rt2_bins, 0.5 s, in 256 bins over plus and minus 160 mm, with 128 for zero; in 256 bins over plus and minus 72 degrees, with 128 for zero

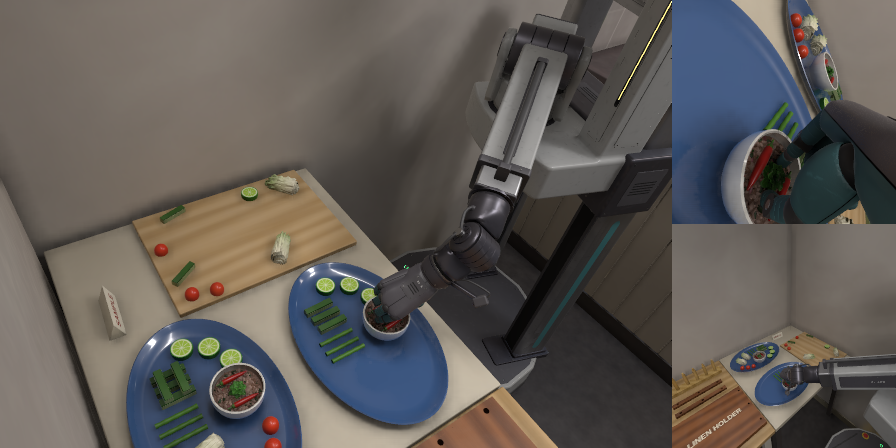R 475 357 54, 13 -38 -91, 92 39 -3, 10, tips 15 25 122, 15 66 123, 7 34 79, -8 29 72, -17 31 64. Base. Camera 804 892 879, -25 -67 -70, -96 26 9

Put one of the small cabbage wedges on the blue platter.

0 128 128 141 128 128 128 212 128 126 128 128 132 128 128 129 130 128 129 131 128 128 130 128 128 128
